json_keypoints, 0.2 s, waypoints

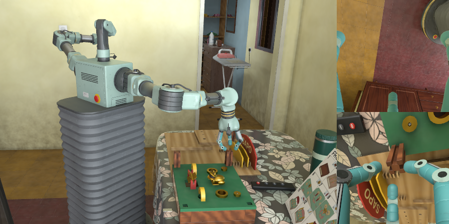R 230 -652 177, 17 -5 -98, -5 100 -6, 39, tips 0 -27 147, 24 13 146, -24 13 147. L 361 502 338, 0 0 -100, 0 -100 0, 142, tips 0 82 147, 71 -41 147, -71 -41 147. Base. Camera -886 -1298 737, 70 65 -30, 68 -73 1
{"right": {"points": [209.4, -646.0, 294.9, 231.5, -681.1, 178.5, 228.6, -622.1, 175.2], "thumb": [0.0, -27.5, 146.8], "index": [24.3, 13.3, 146.4], "middle": [-24.0, 13.5, 146.5]}, "left": {"points": [361.1, 502.0, 458.3, 361.1, 420.8, 338.3, 360.8, 582.9, 338.2], "thumb": [0.0, 82.0, 146.6], "index": [71.1, -41.0, 146.5], "middle": [-71.1, -41.0, 146.5]}, "base": [0.0, 0.0, 0.000]}

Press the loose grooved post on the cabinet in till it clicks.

{"right": {"points": [209.3, -646.0, 294.9, 231.1, -678.3, 178.3, 228.5, -624.5, 175.3], "thumb": [0.0, -21.6, 146.9], "index": [20.2, 11.8, 146.4], "middle": [-20.2, 11.5, 146.5]}, "left": {"points": [361.0, 502.3, 458.2, 360.9, 421.0, 338.3, 360.6, 583.1, 338.1]}}
